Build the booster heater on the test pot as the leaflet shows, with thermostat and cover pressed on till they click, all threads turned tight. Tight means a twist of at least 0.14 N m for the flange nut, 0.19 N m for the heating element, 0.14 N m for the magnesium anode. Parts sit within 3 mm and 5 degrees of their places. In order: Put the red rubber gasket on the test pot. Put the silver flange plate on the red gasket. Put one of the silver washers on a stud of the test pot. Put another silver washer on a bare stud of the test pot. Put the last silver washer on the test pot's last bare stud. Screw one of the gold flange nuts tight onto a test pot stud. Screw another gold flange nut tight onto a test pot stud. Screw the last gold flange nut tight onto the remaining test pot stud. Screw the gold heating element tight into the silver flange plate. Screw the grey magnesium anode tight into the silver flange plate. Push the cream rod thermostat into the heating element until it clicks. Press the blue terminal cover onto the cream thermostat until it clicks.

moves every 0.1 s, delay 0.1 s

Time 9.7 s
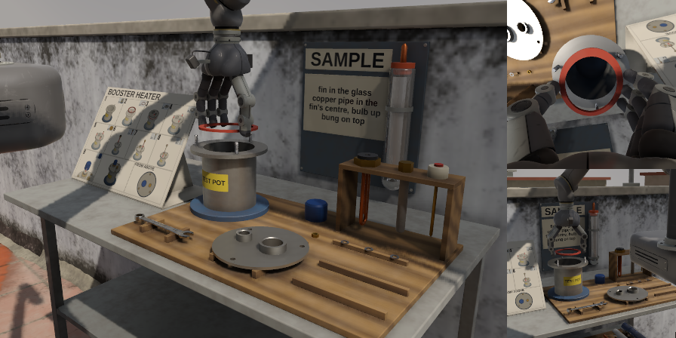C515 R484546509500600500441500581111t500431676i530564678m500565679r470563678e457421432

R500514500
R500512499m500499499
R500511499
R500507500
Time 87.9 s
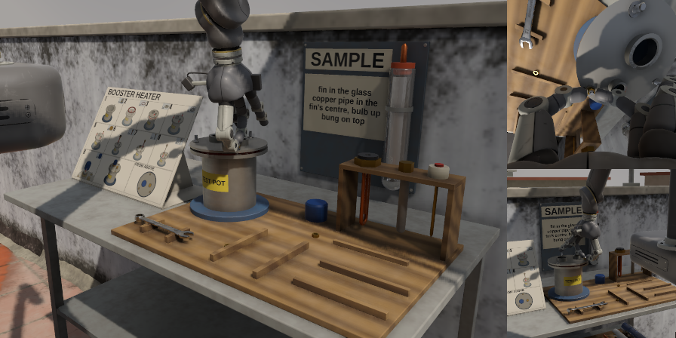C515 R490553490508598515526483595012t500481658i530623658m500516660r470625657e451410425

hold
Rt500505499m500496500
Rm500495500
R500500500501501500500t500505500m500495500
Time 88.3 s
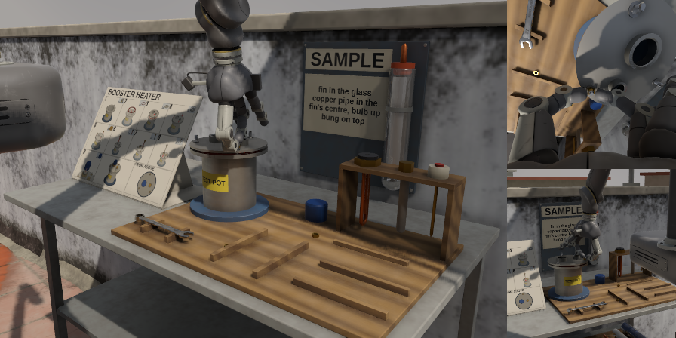C515 R490553490509598515526483595008t500483658i530625657m500514660r470625657e451410425

R500500500501502500500t500499500m500499500
R500500500500507501500t500507495i500496503m500487492r500497503
R500501500501525504500t500515489i500493506m500475482r500493506
R501500500502543507500t500521485i500493506m500467473r500493506e483503512
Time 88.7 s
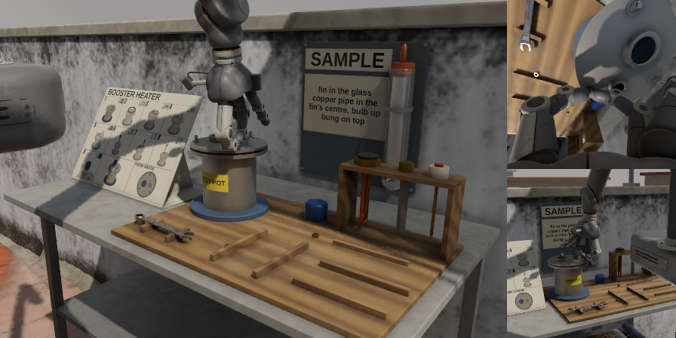C515 R490553490509598515536482591006t500484658i530623658m500513660r470623658e449410426

R501500500503551508500i500492506r500492506
R501500499503553508500t500522485i500492506m500466473r500492506
R501500499503553508500i500492506r500492506
R501500499502553508500i500492505r500492505
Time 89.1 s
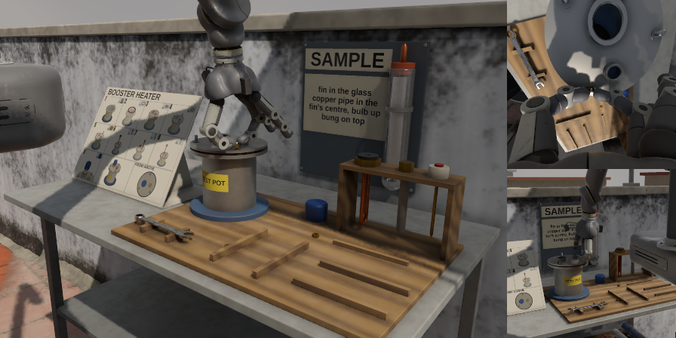C515 R490553490507599513592488537005t500484658i530613666m500513660r470613666e440412432

R500501498502553507500i500492505m500466473r500492505
R500501498502553506500t500522484i500492505r500493504
R500501498502553506500i500492505r500492504
R499501498502553506500i500493504
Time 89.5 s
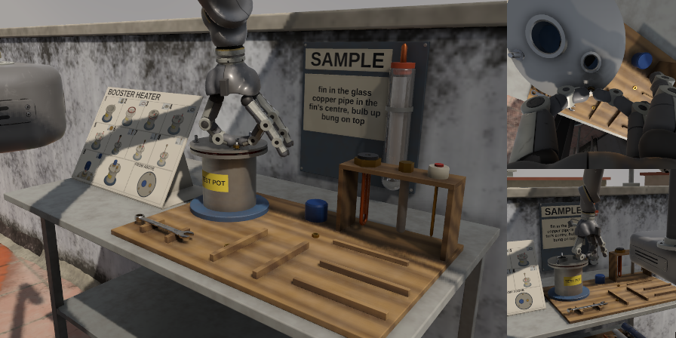C515 R490553490506599510590499457005t500484659i530604672m500512660r470604672e432415437

R499501498502553505500t500523483r500494503
R499501498502553505500m500467474r500494503
R498501499502553505500
R498501499502553505500
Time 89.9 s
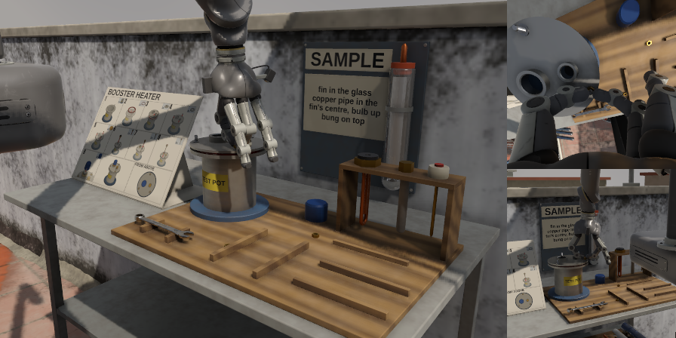C515 R490553489506599509529507405005t500484659i530598675m500512660r470596676e422421443

R498501499503553505500
R498501499503553505500
R499501500502553505500
R499502500502553505500
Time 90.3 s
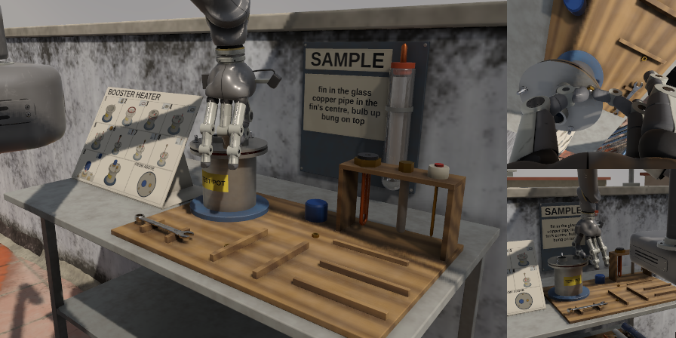C515 R490553489505599509449510414004t500484659i530598675m500512660r470595677e413428448

R499502500502553504500
R499502500502549504500
R499502500502530503500
hold
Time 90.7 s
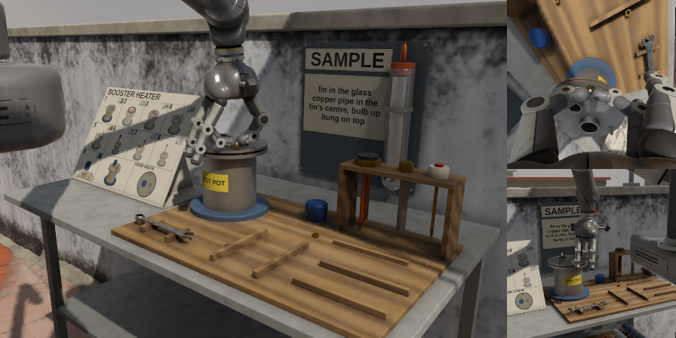C515 R489553490506599508404508473004t500484659i530598675m500512660r470595677e406436452

hold
hold
Rt500513492i500499500m500482489
R500502499499494500500t500501500i500501500m500499500
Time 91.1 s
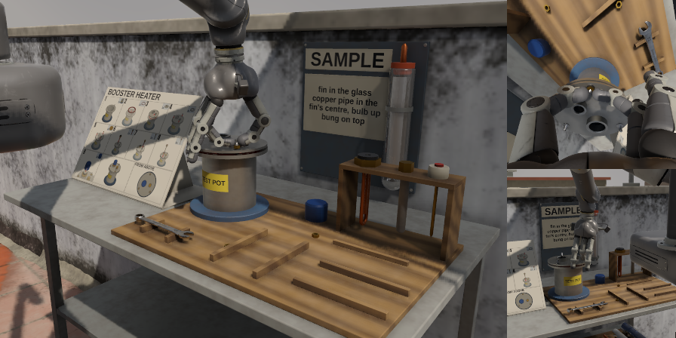C515 R489553490506599509403508476005t500484659i530598675m500512660r470595677e406436452

R500502499498474498500t500498500i500501500m500501500
R500502499498455497500t500497500m500503500
R500501498497447496500t500496500i500499500m500504500
R501501498497445495500t500496500m500504500
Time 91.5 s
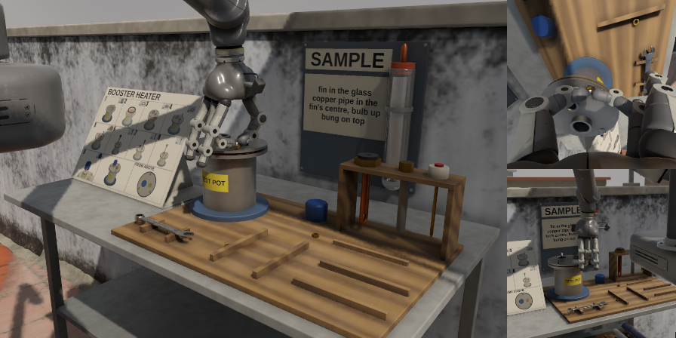C515 R490554489505599508432510427010t500481659i530598675m500514660r470595677e412429449

R500500500497446495500t500497500
R501500500497447496500t500498500
R501500500497446496500
R501500500498446495500
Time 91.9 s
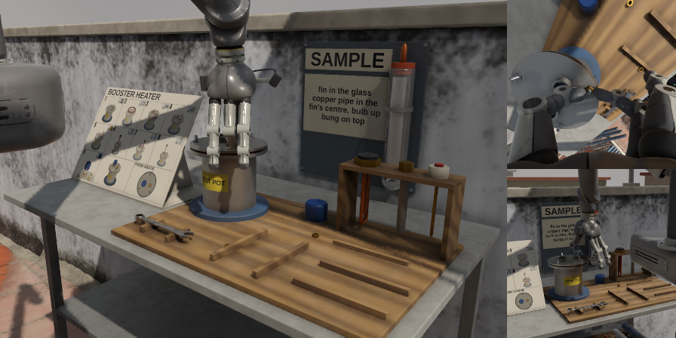C515 R490554489506599509510508401014t500479659i530598675m500516660r470595677e421421444

R500500500498447495500
R501499500498447494500t500501500i500513493r500515492
R501499501498447494500t500502499i500516490r500522487
R501500501497447494500t500503499i500520487r500522486e518492489
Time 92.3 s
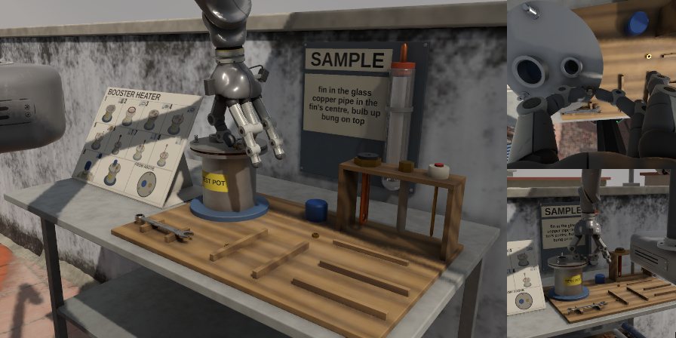C515 R490554489507599510580501440014t500479659i530608670m500516660r470607670e431416438

R501500500497447494500r500515489
R500500500498447494500i500510492r500509493
R500499500498447494500i500506495r500505495
R500499500498447493500r500503497
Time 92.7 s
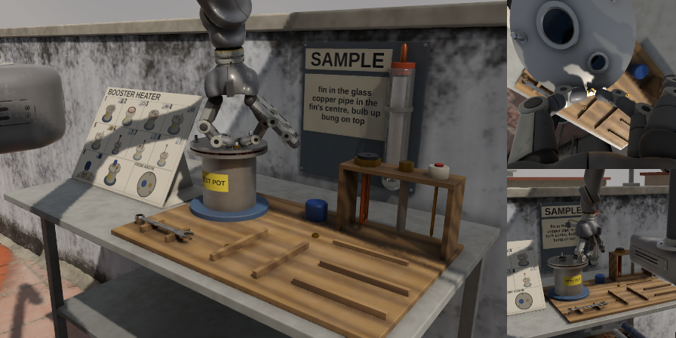C515 R490554490507599512598490519012t500481658i530623659m500516660r470623658e440412432

R499500501498447492500
R499500501497448492500r500503497
R499500500497448492500r500503497
R500500500498451492500
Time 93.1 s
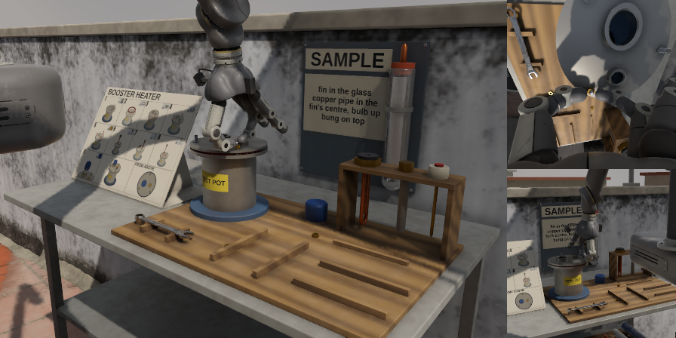C515 R490554490509599515551483584012t500481658i530625657m500516660r470620661e447410427

R500499500499470495500r500503497
Rr500503497
R499500500500499500500r500503497
Rr500503497
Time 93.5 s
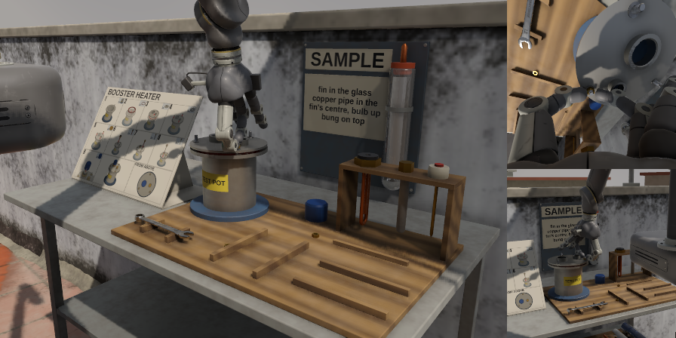C515 R490553490509598516525482595012t500481658i530625657m500516660r470617663e450410425

Rr500503497
Rt500504500m500496500r500508493
R500501500499501500500t500505500m500495500
R501501499499502500500t500505500m500495500
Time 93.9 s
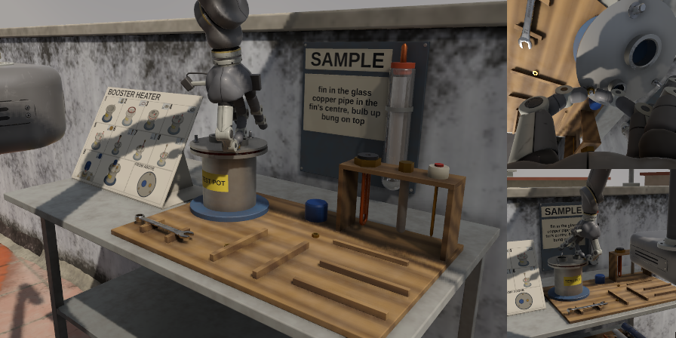C515 R490554490509598516526482595007t500483658i530625657m500514660r470620662e450410425

R501500500500502501500t500500499m500499500
R501500500500506501500t500507495i500498502m500487492r500502498
R501501500501525504500t500516489i500495504m500475482r500498502
R501501500502544507500t500522484i500491507m500467473r500494505
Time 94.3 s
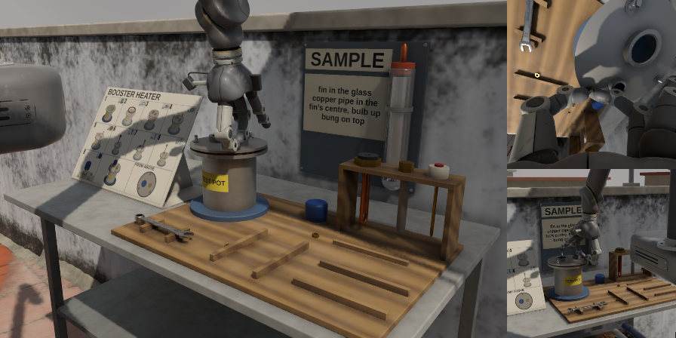C515 R490554490509599515544483588006t500484658i530622659m500513660r470620661e448410426

R501500499503552508500t500521485i500492506r500492506
R501500499503553508500t500522485i500492506m500466473r500492506e480504514
R501500499502553508500i500492505r500493505
R501501499502553507500i500492505r500493505
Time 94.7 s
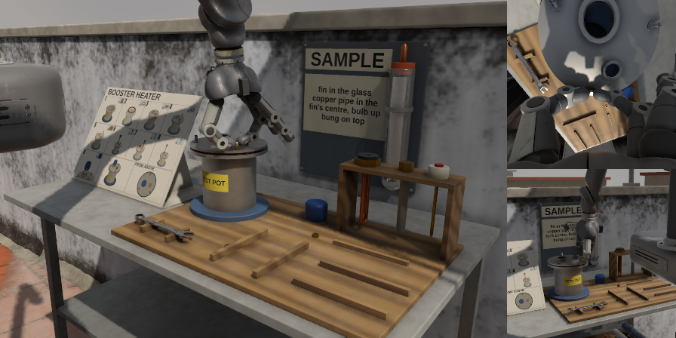C515 R490554490507599512596490528005t500484658i530612667m500513660r470611668e440412432

R501501498502553506500t500522484i500492505
R501501498502553506500i500492505r500497502
R500501498502553506500i500492505m500466474r500500499
R500501498502553505500i500492504r500501499
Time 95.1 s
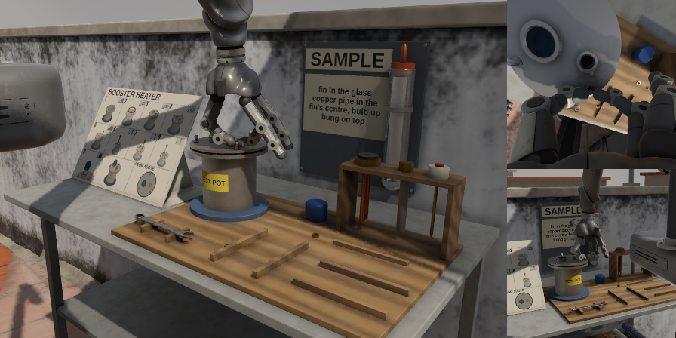C515 R490554490506599510586500448005t500484659i530602673m500512660r470606671e431416438

R500501498502553505500t500523483m500467474r500499501
R499501498502553505500r500494503
R499502498502553505500i500497501r500496502
R499502499502553504500
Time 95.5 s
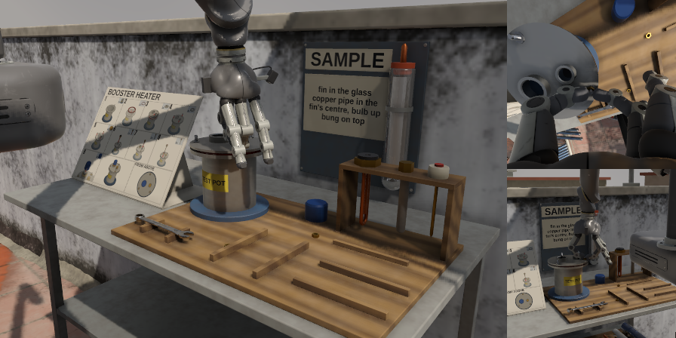C515 R490554489505600509520507402005t500484659i530596676m500512660r470602673e422421444

R499502499502553504500r500497501
R500502499502553504500
R500502499502553505500r500496502
R500502499503553505500m500467475r500495502
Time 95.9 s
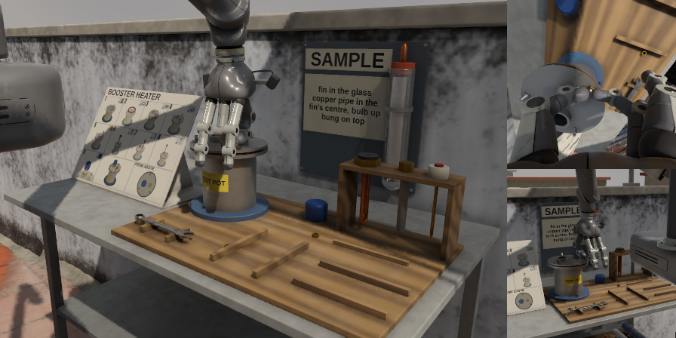C515 R490554490505600508441509420005t500484659i530595676m500512660r470599674e413429449

R500502499503553504500
R500502499502550504500
R500502499501531503500
hold
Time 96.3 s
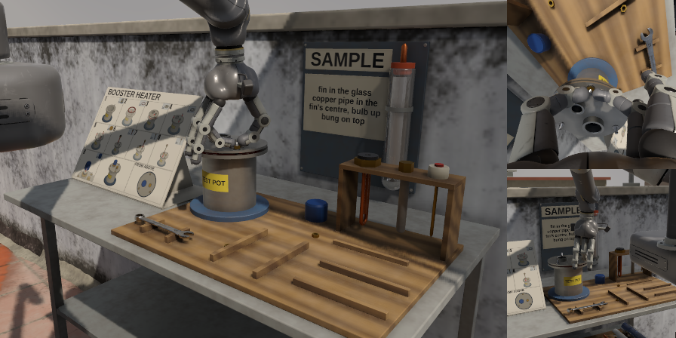C515 R489554490506600508403507475005t500484659i530595676m500512660r470595676e406437452

hold
hold
Rt500513492m500482489
R500502498500494500500t500501500m500499500
R500502498498475498500t500498500m500501500
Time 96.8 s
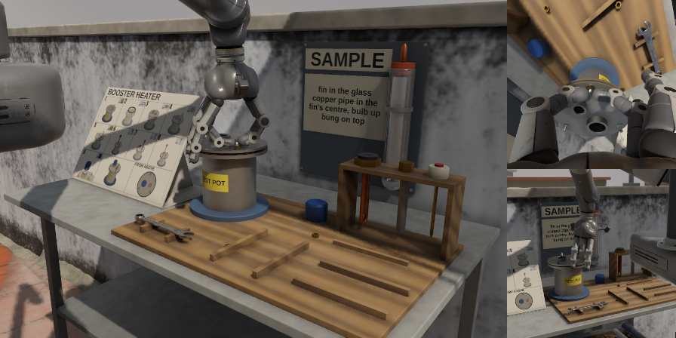C515 R489553490505600508403507475005t500484659i530595676m500512660r470595676e406436452

R501502498497455497500t500497500m500503500
R501502498497446496500t500496500m500504500
R500501499498445496500t500496500m500504500
R500500499497446496500
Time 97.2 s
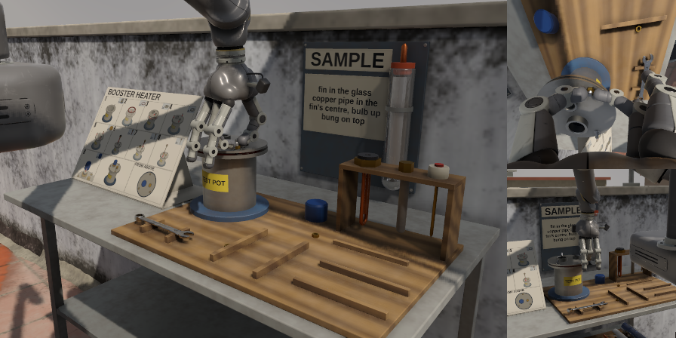C515 R490554489505600508440509420011t500480659i530595676m500515660r470595676e414428448

R500499500497446495500t500498500
R500501501498446495500t500498500
R500501500497446496500
R501501500497447495500t500498501
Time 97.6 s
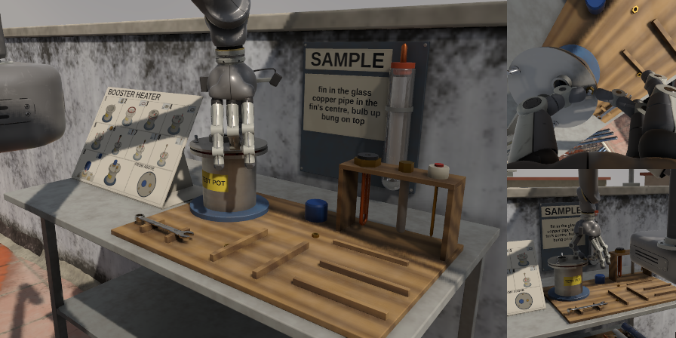C515 R490554489506599509520508402015t500478658i530595676m500517660r470595676e423420443

R501500500498447495500t500501500i500511494r500511494
R500499500498447495500t500502500i500517491r500519489
R501499501498447495500t500503499i500517490r500520488
R501500501497447494500i500515490r500517488
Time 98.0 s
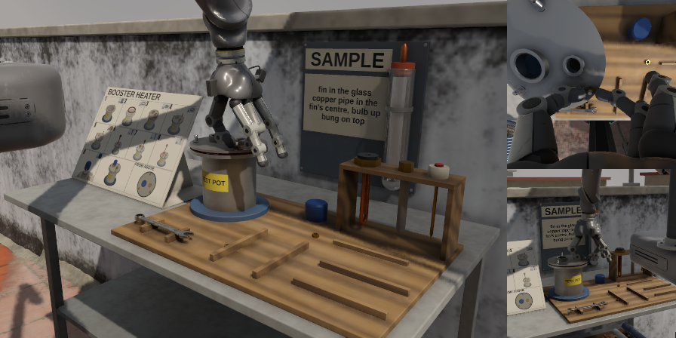C515 R490554489506599510586500448014t500479659i530607670m500517660r470609669e433415437

R500499501498447494500i500513491r500511492
R499499500498447494500i500509493r500507494
R500499500498447493500t500501500i500506495r500504497
R500500500498447492500r500502498
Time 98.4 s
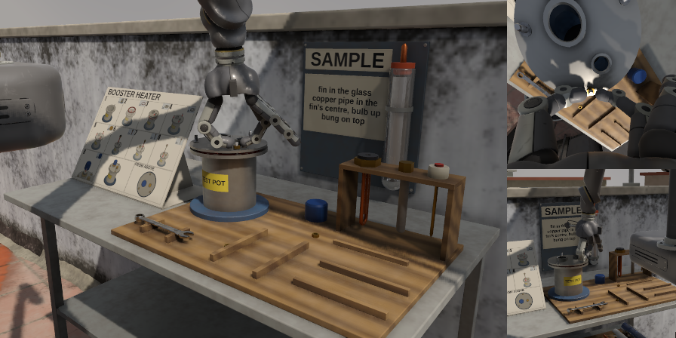C515 R490554490507599512595489528013t500480658i530621660m500517660r470623659e442412431

R500500500497447492500i500503497r500501499
R499500500497448492500i500505496
R499500500498452493500
R500500500499470495500
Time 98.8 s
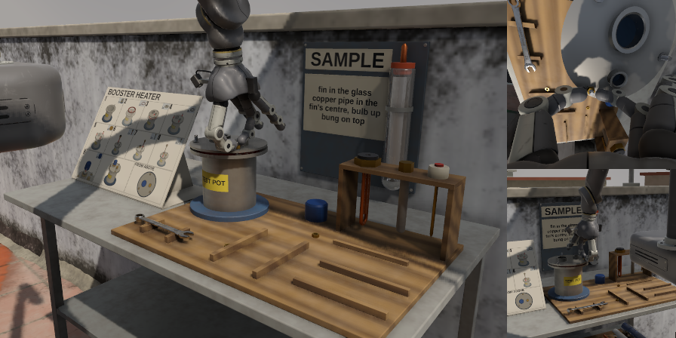C515 R490554490509598515543483589012t500481658i530621660m500517660r470624657e449410426

R500500500499490498500
R499500500
hold
Rt500504500i500501498m500495500
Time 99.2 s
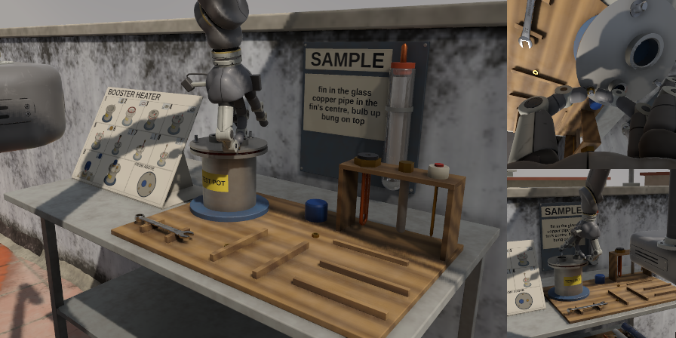C515 R490554490509598515526483595012t500481658i530623658m500517660r470624657e450410426

R500500500501501501500t500505500
Rt500505500m500495500e499500500
R500500500501502501500t500500499m500499499
R500500500500507501500t500507495i500503497m500486492r500497503
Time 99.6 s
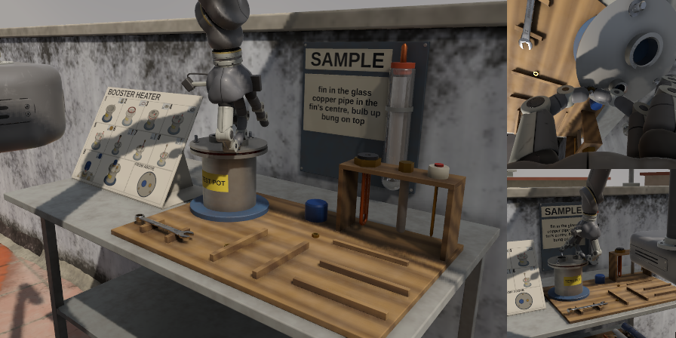C515 R490554490509598516527482595006t500484659i530620662m500514661r470624657e450410425

R500500500501525504500t500516489i500499500m500474482r500493506
R500500500502544508500t500521485i500496503m500467474r500493506
R501500499502552509500i500495504r500492506
R501500499502553508500t500522484i500496503m500465473r500492506
